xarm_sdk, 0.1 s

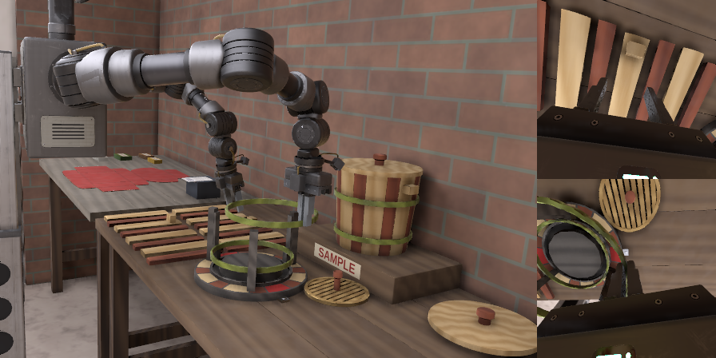R 544 -433 979, 0 0 -100, 29 -96 0, 5. L 602 133 869, 27 3 -96, 14 -99 1, 62. Base. Camera -69 -1456 1311, 44 88 -20, 90 -44 6
right.set_servo_cartesian([544.5, -432.6, 978.9, -180.0, -0.2, 17.1])
right.set_gripper_position(39)
left.set_servo_cartesian([601.8, 132.9, 868.9, 179.4, -15.5, 7.9])
left.set_gripper_position(482)
base.move(0.0, 0.0, 0.0)

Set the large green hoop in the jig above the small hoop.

right.set_servo_cartesian([550.3, -384.6, 977.0, -179.7, -0.1, 30.2])
right.set_gripper_position(1)
left.set_servo_cartesian([602.3, 130.1, 856.0, 180.0, -15.9, 6.3])
